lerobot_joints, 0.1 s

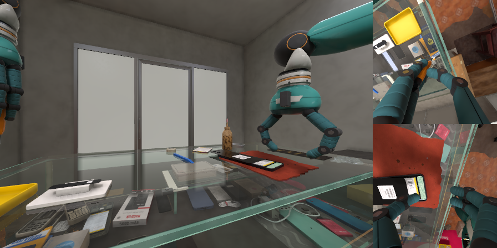R joints 120 99 -108 118 109 -81 -152, 363 -366 48, 0 2 -100, -99 -17 -1, 56, tips 0 -37 135, 12 36 137, -12 36 136. L joints 113 49 -87 49 -67 102 85, 576 232 143, -6 -5 -100, 50 86 -7, 0, tips 0 -7 136, 12 -22 156, -12 -15 155. Torso joints 484. Base. Head -22 0. Camera 191 -34 113, 92 -38 0, -38 -92 0
{"right_j1.pos": 120.3, "right_j2.pos": 99.2, "right_j3.pos": -108.4, "right_j4.pos": 118.1, "right_j5.pos": 108.8, "right_j6.pos": -81.1, "right_j7.pos": -152.3, "right_grip.pos": 44, "right_thumb_x.pos": 0.0, "right_thumb_y.pos": -37.1, "right_thumb_z.pos": 135.5, "right_index_x.pos": 11.5, "right_index_y.pos": 35.8, "right_index_z.pos": 136.5, "right_middle_x.pos": -11.5, "right_middle_y.pos": 36.0, "right_middle_z.pos": 136.1, "left_j1.pos": 112.5, "left_j2.pos": 48.5, "left_j3.pos": -86.8, "left_j4.pos": 48.7, "left_j5.pos": -67.3, "left_j6.pos": 102.2, "left_j7.pos": 85.0, "left_grip.pos": 0, "left_thumb_x.pos": 0.0, "left_thumb_y.pos": -7.4, "left_thumb_z.pos": 136.4, "left_index_x.pos": 11.5, "left_index_y.pos": -22.3, "left_index_z.pos": 155.6, "left_middle_x.pos": -11.5, "left_middle_y.pos": -14.9, "left_middle_z.pos": 155.4, "t1.pos": 483.6, "forward.pos": 0.0, "left.pos": 0.0, "turn_left.pos": 0.0, "pan.pos": -22.4, "tilt.pos": 0.0}

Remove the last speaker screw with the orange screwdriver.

{"right_j1.pos": 120.2, "right_j2.pos": 99.5, "right_j3.pos": -108.4, "right_j4.pos": 117.8, "right_j5.pos": 108.7, "right_j6.pos": -81.2, "right_j7.pos": -152.9, "right_grip.pos": 45, "right_thumb_x.pos": 0.0, "right_thumb_y.pos": -37.1, "right_thumb_z.pos": 135.4, "right_index_x.pos": 11.5, "right_index_y.pos": 35.2, "right_index_z.pos": 136.8, "right_middle_x.pos": -11.5, "right_middle_y.pos": 36.1, "right_middle_z.pos": 136.0, "left_j1.pos": 112.5, "left_j2.pos": 48.4, "left_j3.pos": -86.8, "left_j4.pos": 48.6, "left_j5.pos": -67.3, "left_j6.pos": 102.2, "left_j7.pos": 85.0, "left_grip.pos": 0, "left_thumb_x.pos": 0.0, "left_thumb_y.pos": -8.7, "left_thumb_z.pos": 135.7, "left_index_x.pos": 11.5, "left_index_y.pos": -17.8, "left_index_z.pos": 154.4, "left_middle_x.pos": -11.5, "left_middle_y.pos": -13.8, "left_middle_z.pos": 155.5, "t1.pos": 483.6, "forward.pos": 0.9, "left.pos": 2.7, "turn_left.pos": 0.0, "pan.pos": -22.4, "tilt.pos": 0.0}
